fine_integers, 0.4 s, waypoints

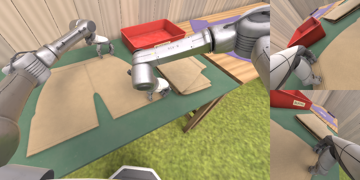R 519 -60 17, 0 0 -100, 66 -76 0, 53, tips 13 16 134, 25 86 135, 6 86 135, -11 86 131. L 818 269 20, 0 0 -100, -65 76 0, 54, tips 13 -16 134, 25 -86 135, 6 -86 135, -11 -86 131. Base. Head 6 52. Camera 132 9 540, 62 6 -79, 10 -100 0
51857,-5975,1707,29409,10988,-13,5334,1294,1617,13391,2485,8554,13529,639,8588,13524,-1125,8624,13136,81767,26885,1966,-10940,29416,-60,5364,1290,-1601,13411,2458,-8565,13523,636,-8605,13535,-1116,-8631,13133,0,0,0,986,8997

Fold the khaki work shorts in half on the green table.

51856,-6011,1418,29457,10966,69,5265,1310,1616,13394,2462,8477,13526,640,8543,13538,-1131,8589,13132,81754,26934,1395,-10957,29494,-23,5311,1303,-1581,13412,2460,-8573,13521,637,-8537,13535,-1121,-8595,13130,39,-47,1,982,8997
